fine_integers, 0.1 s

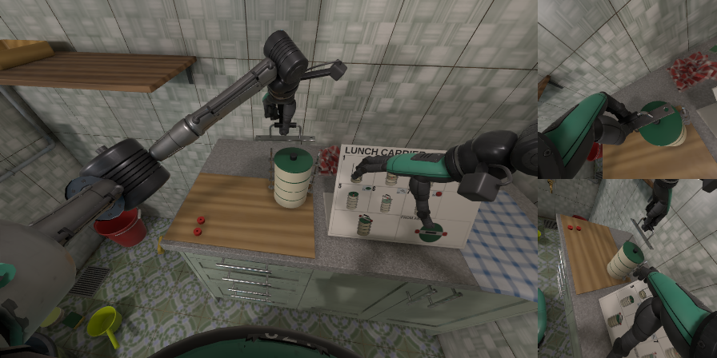R 376 -198 1182, 0 0 -100, 73 68 0, 96, tips 15 -33 109, 21 126 110, 3 127 111, -13 127 108, -30 122 87. L 558 36 1219, -4 -3 -100, -98 -19 5, 0, tips 18 -47 122, 23 -54 125, 8 -48 123, -10 -43 56, -22 -42 51. Base. Head 8 45. Camera 82 11 1507, 70 10 -71, 14 -99 0
37648,-19835,118201,12531,28774,-31,9600,1498,-3324,10923,2085,12602,11042,346,12674,11141,-1271,12734,10770,-2983,12234,8677,55782,3631,121875,23845,-19708,-229,0,1774,-4721,12159,2271,-5437,12522,778,-4848,12259,-998,-4328,5569,-2183,-4221,5092,0,0,0,1422,7843

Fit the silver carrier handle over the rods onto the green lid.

37624,-19801,118215,12533,28774,-24,9600,1535,-3269,11007,2078,12660,10967,350,12675,11136,-1266,12733,10774,-2999,12251,8663,56566,1795,121642,23946,-19461,-132,0,1868,-6709,11152,2015,-4022,11908,562,-4106,11805,-1010,-4356,5549,-2118,-4139,5163,2,5,1,1430,7843
